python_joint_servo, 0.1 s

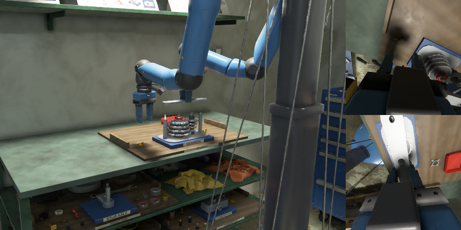R joints -30 15 94 0 -109 -56, 466 7 212, 0 1 -100, 100 -7 0, 35. L joints 0 9 89 0 -98 14, 492 213 137, 0 0 -100, 23 -97 0, 50. Torso joints 843. Base. Camera -764 936 483, 80 -56 -22, -57 -82 1
right.servo_j([-0.520, 0.269, 1.632, 0.005, -1.897, -0.982])
right.gripper.move(0.035)
left.servo_j([-0.007, 0.152, 1.556, 0.002, -1.705, 0.236])
left.gripper.move(0.050)
torso.move(0.843)
base.move(0.000, 0.000, 0.000)

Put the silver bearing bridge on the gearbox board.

right.servo_j([-0.429, 0.248, 1.680, 0.005, -1.924, -0.863])
right.gripper.move(0.000)
left.servo_j([-0.094, 0.145, 1.654, 0.002, -1.797, 0.280])
left.gripper.move(0.053)
